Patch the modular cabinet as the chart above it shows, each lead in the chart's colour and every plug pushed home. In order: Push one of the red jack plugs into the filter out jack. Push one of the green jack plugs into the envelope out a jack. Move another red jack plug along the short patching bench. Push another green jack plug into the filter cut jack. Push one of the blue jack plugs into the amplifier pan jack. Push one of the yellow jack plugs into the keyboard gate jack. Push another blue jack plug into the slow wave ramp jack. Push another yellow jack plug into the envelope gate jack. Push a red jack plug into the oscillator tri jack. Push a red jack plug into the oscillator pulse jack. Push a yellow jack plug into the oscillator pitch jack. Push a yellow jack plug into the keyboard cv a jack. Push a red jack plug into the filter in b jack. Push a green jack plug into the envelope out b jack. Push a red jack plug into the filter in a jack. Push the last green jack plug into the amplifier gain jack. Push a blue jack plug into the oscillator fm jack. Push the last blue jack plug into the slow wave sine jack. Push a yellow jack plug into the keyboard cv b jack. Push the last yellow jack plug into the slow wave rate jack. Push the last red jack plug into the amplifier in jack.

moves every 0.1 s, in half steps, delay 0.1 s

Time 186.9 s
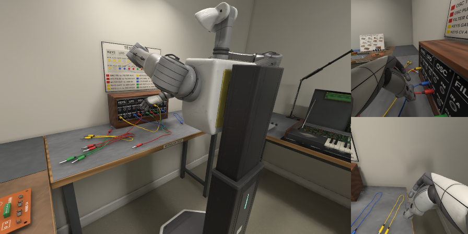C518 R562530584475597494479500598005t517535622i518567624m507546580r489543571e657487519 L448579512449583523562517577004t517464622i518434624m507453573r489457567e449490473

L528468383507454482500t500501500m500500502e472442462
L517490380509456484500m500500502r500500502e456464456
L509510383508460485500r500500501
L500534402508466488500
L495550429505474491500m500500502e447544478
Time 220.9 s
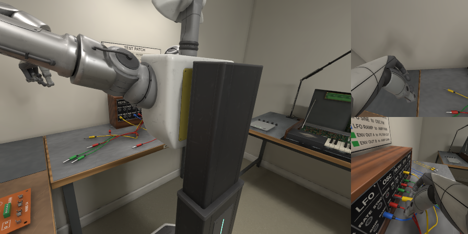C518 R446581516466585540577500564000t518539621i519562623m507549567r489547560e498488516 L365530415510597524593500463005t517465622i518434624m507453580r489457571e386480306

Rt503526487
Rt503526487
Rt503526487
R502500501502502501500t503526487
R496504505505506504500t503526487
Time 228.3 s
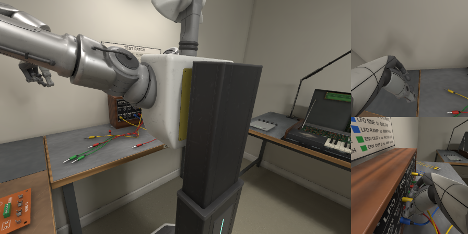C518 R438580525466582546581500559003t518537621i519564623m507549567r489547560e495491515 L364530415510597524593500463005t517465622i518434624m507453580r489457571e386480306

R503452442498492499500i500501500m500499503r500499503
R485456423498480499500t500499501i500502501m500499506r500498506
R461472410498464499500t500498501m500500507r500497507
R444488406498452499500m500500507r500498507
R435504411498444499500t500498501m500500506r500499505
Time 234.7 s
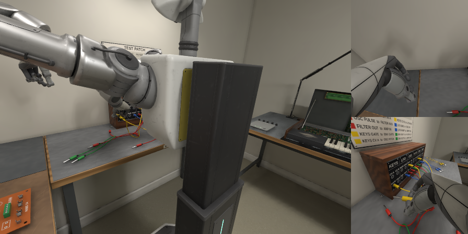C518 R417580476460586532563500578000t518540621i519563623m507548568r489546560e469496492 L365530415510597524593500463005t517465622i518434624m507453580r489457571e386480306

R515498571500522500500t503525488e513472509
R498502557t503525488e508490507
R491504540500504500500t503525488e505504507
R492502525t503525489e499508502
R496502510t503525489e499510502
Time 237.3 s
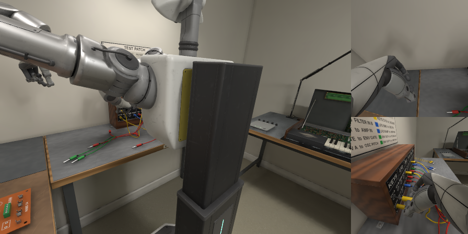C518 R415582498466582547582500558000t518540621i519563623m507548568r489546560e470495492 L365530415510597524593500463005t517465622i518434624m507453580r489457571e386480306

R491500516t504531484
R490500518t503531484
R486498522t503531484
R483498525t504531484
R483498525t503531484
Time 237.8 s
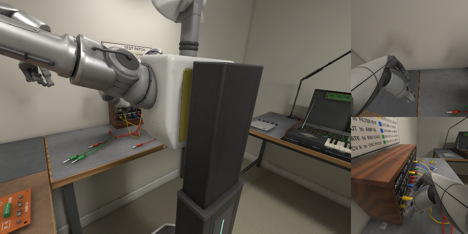C518 R412582501467582547582500558000t518540620i519563622m507548568r489546560e470496492 L365530415509597524593500463005t517465622i518434624m507453580r489457571e386480306

R482498527t504532484i507470479
R486498522t504532483
R491498516t504532483
Rt504531484
Rt504531484
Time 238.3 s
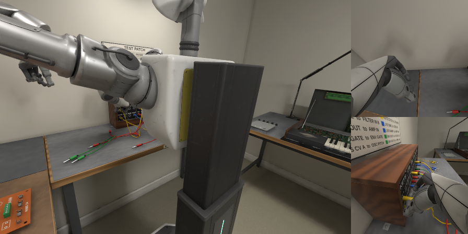C518 R410582503467582547582500558000t518540620i519563622m507548568r489546560e470497492 L365530415510597524593500463005t517465622i518434624m507453580r489457571e386479306

Rt504532484
R496498510t501517493i503483491
R502498504t500499500i500499500
R504498501i498500500
R503498500i494501500
R504492495
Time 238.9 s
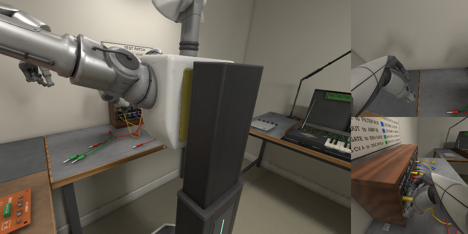C518 R410582503466581547582500558002t518538621i521564623m507548568r489546560e470496492 L364530415510597524593500463005t517465622i518434624m507453580r489457571e386479306

R508484494
R513472485
R521460470
R524454457498488499500t500500501m500499503r500499502
R522454445498470499500t500498501i500501500m500499506r500499506
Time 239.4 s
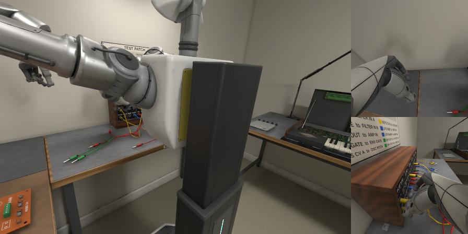C518 R412577500466582547582501558001t518539621i519564623m507548568r489546560e471492493 L365530415510597524593500463005t517465622i518434624m507453580r489457571e386480306

R517464438498454499500t499497501i499502500m500499506r500498508
R511478435498446499500i499502501m500500507r500498507
R502492438498442499500m500500503r500499505
R496502444500440497500m500500502
R495510448500440497500m499500502r500500502
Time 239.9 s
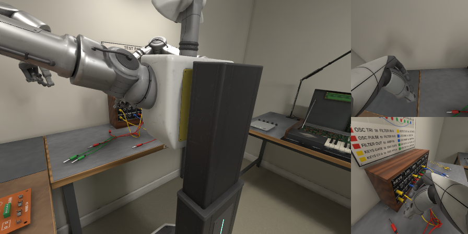C518 R414570484451582529553501585004t517536622i518566624m507547576r489543569e475480492 L365530415510597524593500463005t517465622i518434624m507453580r489457571e386480306

R493514454498440499500t500499501
R491518455498440499500m500500502
R490522457498440499500m500500502
R489524458500440500500m500500502
R488526463500442500500m500500502
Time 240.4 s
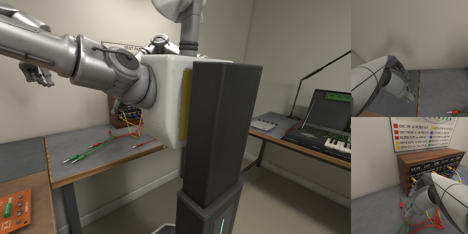C518 R411574470445583500501500600005t517535623i518566624m507547578r489543571e477477494 L365530415510597524593500463005t517465622i518434624m507453580r489457571e386480306

R486530464501442498500e508508515
R485534466500440497500e508512515
R485540466498440499500e507522519
R484548467500440500500e503530518
R484552470500446500500e495536512
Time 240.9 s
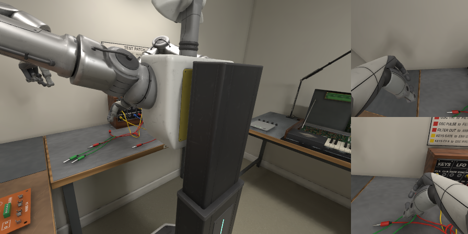C518 R407583459454584473449500586005t517535623i518566624m507547580r489543571e479480497 L365530415510597524593500463005t517465622i518434624m507453580r489457571e386480306

R486554474500452500500
R487550481500464500500
R493542486500480500500
R497532492500492500500
R498520496
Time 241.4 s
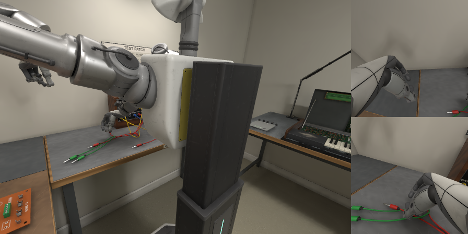C518 R403596452468585458421500562005t517535623i518566624m507547580r489543571e477489499 L365530415510597524593500463005t517465622i518434624m507453580r489457571e386480306

R500508500
R503502500
hold
hold
hold
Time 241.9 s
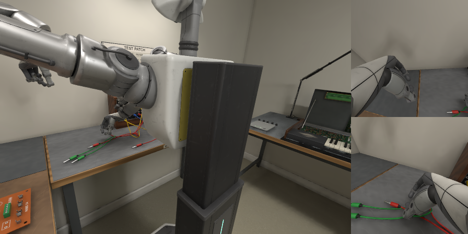C518 R403599451468585458421500561005t517535623i518566624m507547580r489543571e477492500 L365530415510597524593500463005t517465622i518434624m507453580r489457571e386480306

R495502490
R487508478
R478522467499502502500e470526471
R475532465499504502500e467538468
R480540469e476556482
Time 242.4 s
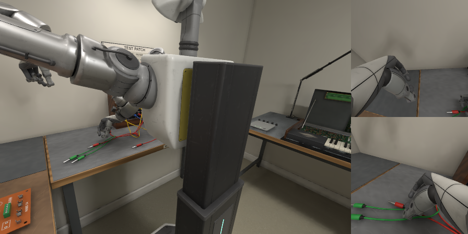C518 R399603447468585458421501562005t517535623i518566624m507547580r489543571e473495496 L365530415510597524593500463005t517465622i518434624m507453580r489457571e386480306

R487540475502504501500e492568501
R496536486e501564508
R500528494e502550507
R501516498e505536510
R501508498e506526511
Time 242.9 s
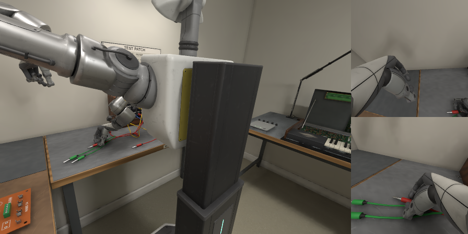C518 R396612442466585459423500563005t517535623i518566624m507547580r489543571e471509495 L365530415510597524593500463005t517465622i518434624m507453580r489457571e386479306

R503504500
hold
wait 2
Rt500501501i500498500
Rt501504501i501495500
Ri501495500
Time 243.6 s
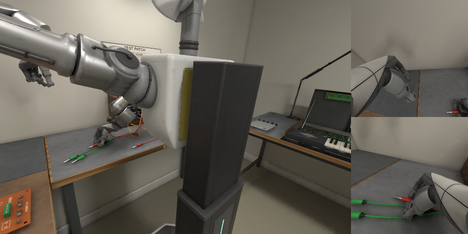C518 R396613442466585459423500563004t517536622i518566624m507547580r489543571e472512497 L365530415510597524593500463005t517465622i518434624m507453580r489457571e386479306

Rt500499500i501494500
Rt501506498i501493497 L503498500
Rt502518493i503483490m500500497r500500497
Rt503528488i505476483
Rt503530487i505476483m500500496r500500497
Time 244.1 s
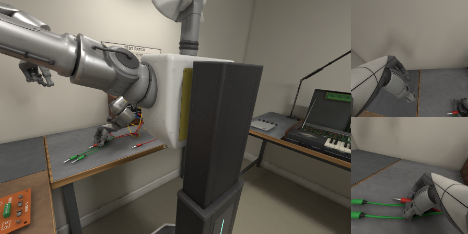C518 R396613442466585459422500563001t517536622i520560623m507547579r489543571e472512497 L365530415510597524593500463005t517465622i518434624m507453580r489457571e386479306

Rt504530487m500500497r500500497
Rt503529487m500500497r500500497
Rt503529487m500500497r500500497
R500498503t503529487m500500497r500501497e503506505
R500492503t503529487m500500497r500501497e506506511
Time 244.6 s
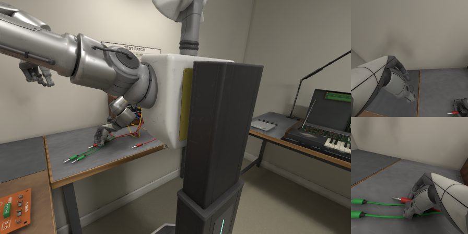C518 R396613442466585459422500563000t517537622i520559623m507547574r489544565e472512497 L365530415510597524593500463005t517465622i518434624m507453580r489457571e386479306

R502484501t503529486m500500497r500501497e508502512
R504476498t503525489i504479487m500500497r500501497e509498511
R504464498t502519492i503484491m500500497r500501497
R503458500t501514495i502488494m500501497
R503458500t501514495r500502499
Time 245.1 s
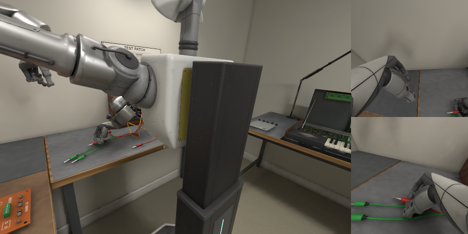C518 R396608442466585459423500563000t518538623i519560623m507547569r489545561e474511500 L365530415510597524593500463005t517465622i518434624m507453580r489457571e386479306

R503468497t501514495m500502499
R503482500t501515494
Rt502515494i503487493
Rt502516493
Rt502516493i502486492
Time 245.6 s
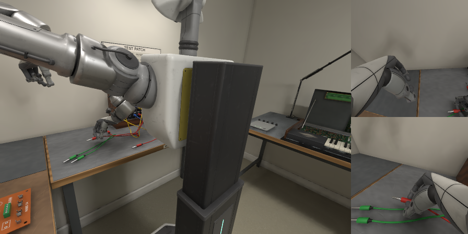C518 R396602442466585459423500563000t518538623i520560624m507549567r489547560e475506500 L365530415510597524593500463005t517465622i518434624m507453580r489457571e386479306

Rt502516493
Rt501513494i499487492
Rt501513494
Rt502514494
Rt502514495
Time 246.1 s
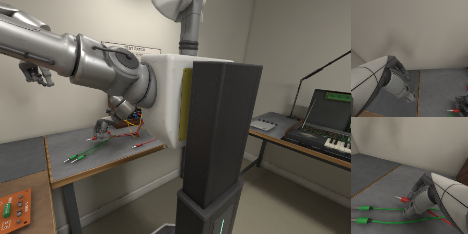C518 R396602442466585459423500563001t518538623i519561624m507549567r489547560e475506500 L365530415510597524593500463005t517465622i518434624m507453580r489457571e386479306

R504490501497500503500
R507474504493500505500
R513456509489500509500
R519438514488500511500t502514494
R531428522488504511500t502516493i503486492e551470545
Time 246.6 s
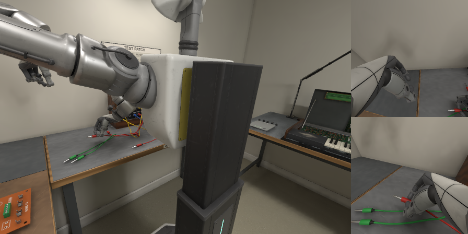C518 R397597443463582456423500563001t517538623i519561624m507549567r489547560e478505504 L365530415510597524593500463005t517465622i518434624m507453580r489457571e386479306

R543420533488512511500t502516493e558464546
R558422543491522511500t502519492i503483490e564470545
R568430549495532512500t503521490i504481488e561480540
R576442553499542510500t503524489i504478486e553490536
R576454556502548507500t503526487i503476483e537494524
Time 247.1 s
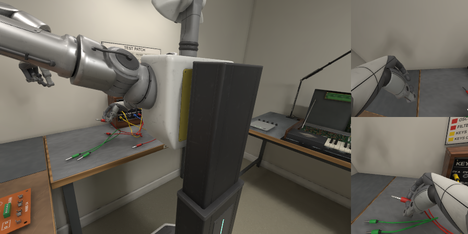C518 R408578452449574456433498574000t518539623i522561624m507549567r489547560e494497515 L365530415510597524593500463005t517465622i518434624m507453580r489457571e386480306

R576464556503550505500t504529485i506474481e521500510
R574476555506552502500t504529485
R572482555507554501500t504529485
R569486555507554501500t504529484e487508494
R567492554508554499500t504529484e473490485
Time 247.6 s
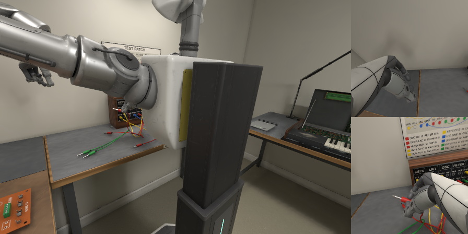C518 R426569468432572485471493596000t518538623i519561624m507549567r489547560e500497519 L365530415510597524593500463005t517465622i518434624m507453580r489457571e386480306

R565496554508552497500t504529484e466472473
R562500554510554495500t504529485e461466469
R560500556508554494500t504529485e467466468
R559502557507554492500t504529484e473464471
R561506561507554492500t504529484e477460472
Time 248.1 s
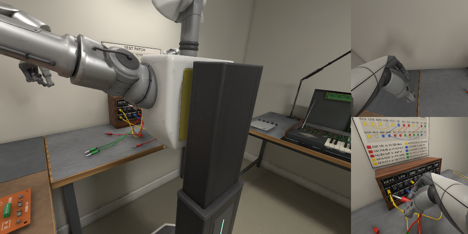C518 R443568484435573521517487598000t518538623i519561624m507549567r489547560e493491514 L365530415510597524593500463005t517465622i518434624m507453580r489457571e386480306

R561508567505554491500t504529484e484456473
R560510571504554490500t504529485e491454476
R559514578502552489500t504529485e499454480
R558518583501550487500t504529485e503460484
R553522589498544487500t504529484e522478508
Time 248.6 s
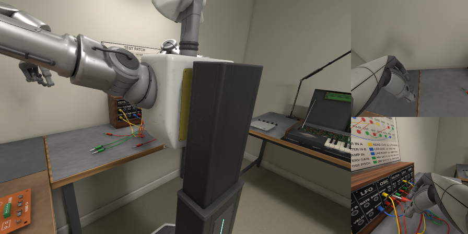C518 R459570502456575549557481580000t518538623i519561624m507549567r489547560e491480508 L365530415510597524593500463005t517465622i518434624m507453580r489457571e386480306

R543526594495534488500t503529484e539500529
R530530593492524488500t503529484
R514528584492514491500t503529485
R499522565492506493500t503529485e533522529
R490514545495500496500t503529485e521522521
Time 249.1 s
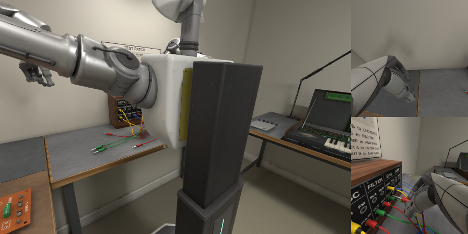C518 R469578526479581554575478563000t518538623i519560624m507549567r489547560e500479514 L365530415510597524593500463005t517465622i518434624m507453580r489457571e386480306

R489508528497500497500t503529484
R492504515t503527486i506475483
R498504506t502522489i504480487
Rt501516493i503485491m500500499
Rt501514494i502487493
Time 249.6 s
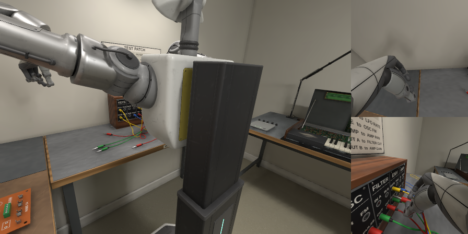C518 R466581533481583552575478563000t518538623i519560624m507549567r489547560e503482517 L365530415510597524593500463005t517465622i518434624m507453580r489457571e386480305

Rt501514494m499500500
R503498500t501513494m500500501
Rt502514494
Rt502514494
R502496501497502497500t502514494
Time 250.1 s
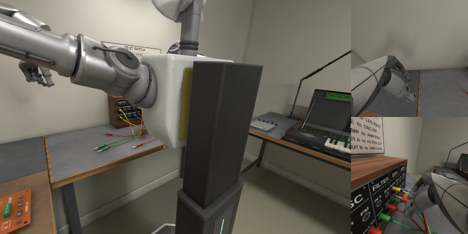C518 R466581533481583552575478563001t517538623i519561624m507549567r489547560e503482517 L365530415510597524593500463005t517465622i518434624m507453580r489457571e386480306

R496494505491508492500t501514494
R491492508486512488500t501514494
R489494512488510489500t501516494i503486492
R489494512491506492500t502519492i504483490
R492496512t502521490i504481488
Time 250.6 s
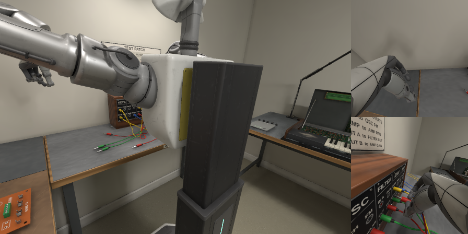C518 R464580534490588547577477559001t517538623i519561624m507549567r489547560e503482517 L365530415510597524593500463005t517465622i518434624m507453580r489457571e386480306

R495498509t501517493i503485491
R498500506t501514494i503487493
R499498504t501514494
Rt501513494
Rt501514494
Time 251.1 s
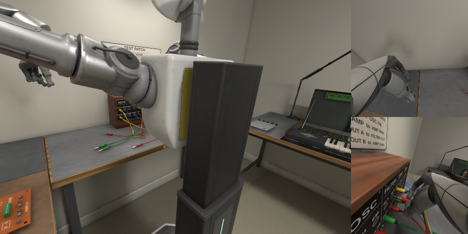C518 R463580536492589545577477559000t518538623i522561624m507549567r489547560e503482517 L365530415510597524593500463005t517465622i518434624m507453580r489457571e386480305

Rt501514494
Rt501513494i500487492
hold
R500498503
R496498507
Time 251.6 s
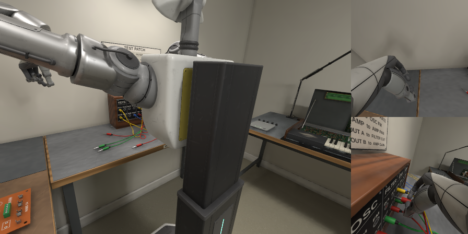C518 R462580537492589545577477559001t517538623i519560624m507549567r489547560e503482517 L365530415510597524593500463005t517465622i518434624m507453580r489457571e386480305

R494500510t502515494
R494500513
R495498512
R495498509t502516493i503486492
R495498509t502519492i503484490
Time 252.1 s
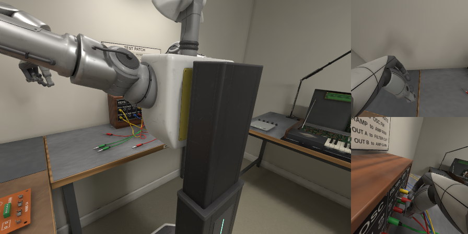C518 R461580539492589545577477559001t517537623i519560624m507549567r489547560e502483517 L365530415510597524593500463005t517465622i518434624m507453580r489457571e386480306

R496498507t503522490i504481488
R498498506t503524489i503479486
R498498506t504526487i503476484
R499498504t504529485i505474482
R498496506t504529485i506475482
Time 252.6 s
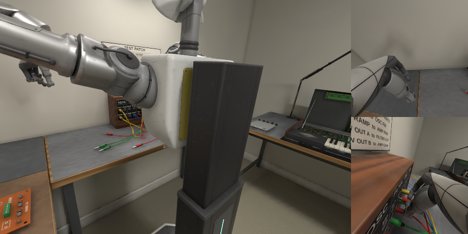C518 R460580540492589545577477559001t517538623i519560624m507549567r489547560e502483517 L365530415510597524593500463005t517465622i518434624m507453580r489457571e386480306

R496498507t504529485
R494498510t504529485
R491496513t504529485
R488496516t504529485
R487496518t504529486
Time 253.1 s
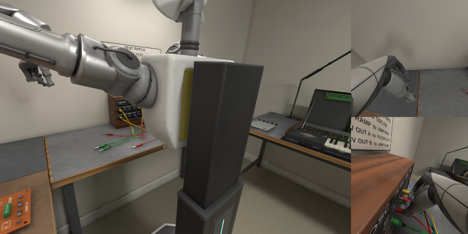C518 R459580541492589545577477559000t518538623i519560624m507549567r489547560e502484517 L365530415509597524593500463005t517465622i518434624m507453580r489457571e386479306

R487496518t504528486
R490496515t504528485
R492496512t504528485
Rt504529485
Rt504529485
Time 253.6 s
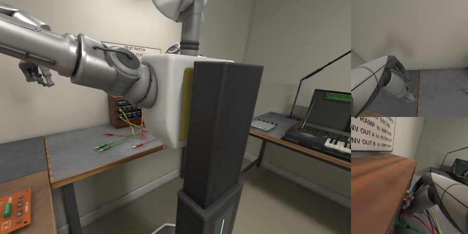C518 R457580543492589545577477559000t518538623i519560624m507549567r489547560e501485517 L365530415510597524593500463005t517465622i518434624m507453580r489457571e386479306

Rt504529485
Rt504528485
Rt504528485
Rt504529485
Rt504529485
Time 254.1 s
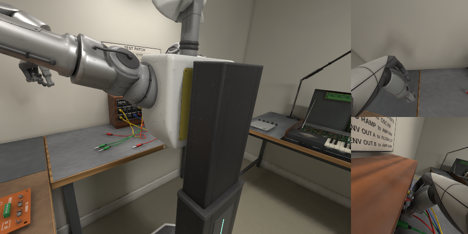C518 R457580544492589545577477559000t518538623i519560624m507549567r489547560e501484517 L365530415510597524593500463005t517465622i518434624m507453580r489457571e386480306

Rt504529485
Rt504528485
Rt502522490i504480488
R504498498t501508497i502493496
R505500497t500499500i500501500
R511500494500496500500
R518502486500490500500t500499500i499501500
R525502477t500499500i500501500
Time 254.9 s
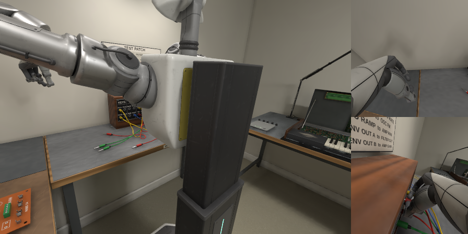C518 R457580543492589545577477560002t517537623i519562624m507549567r489547560e501484517 L365530415510597524593500463005t517465622i518434624m507453580r489457571e386480305

R529502470t500497500i500503500
R528502471
R521500479i499503500m500500501r500499501
R513500488t500501500i499501500m500499506r500498505
Rm500498508
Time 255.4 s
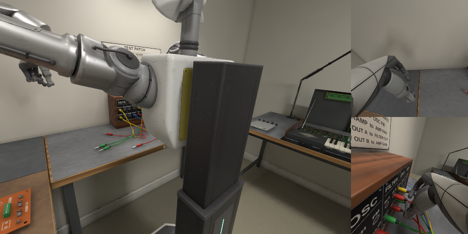C518 R463581537490589545575477563007t517534623i519565624m507549568r489547560e503483517 L365530415510597524593500463005t517465622i518434624m507453580r489457571e386480305

Rm500498508r500499506
Rm500498505r500499506
Rm500499504r500499505
Rm500500502r500499504
Rm499501502
